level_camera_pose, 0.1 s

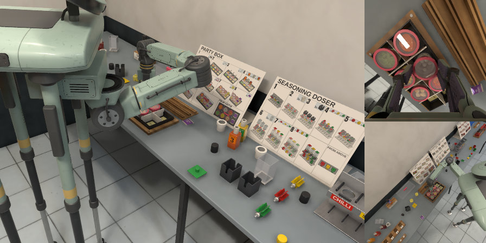R -125 741 1328, 0 100 0, 100 0 7, 57. Base. Camera 819, 4 55 83, 100 -7 0
R469685582500600500600500507057 B500500500

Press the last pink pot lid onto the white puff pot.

R468685582500600500600500507040
